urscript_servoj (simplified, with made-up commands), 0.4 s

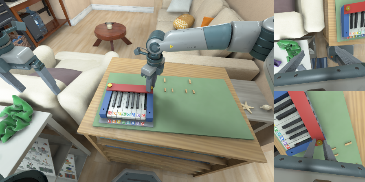R joints 96 18 -105 99 -86 76 -158, 580 -25 84, 0 0 -100, 85 -53 0, 30. L joints 116 78 -97 133 -74 100 -125, 395 400 236, 0 0 -100, 0 -100 0, 128. Torso joints 667. Base. Camera 132 9 587, 64 6 -77, 9 -100 0
right: servoj([1.6834, 0.3195, -1.8269, 1.7321, -1.5017, 1.3336, -2.7570])
right: rq_move(194)
left: servoj([2.0241, 1.3671, -1.6956, 2.3163, -1.2862, 1.7415, -2.1730])
left: rq_move(0)
set_torso([0.667])
set_base([0.000, 0.000, 0.0000])

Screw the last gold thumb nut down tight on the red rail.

right: servoj([1.6859, 0.3191, -1.8297, 1.7325, -1.5003, 1.3313, -2.7920])
set_base([0.000, 0.000, -0.0003])
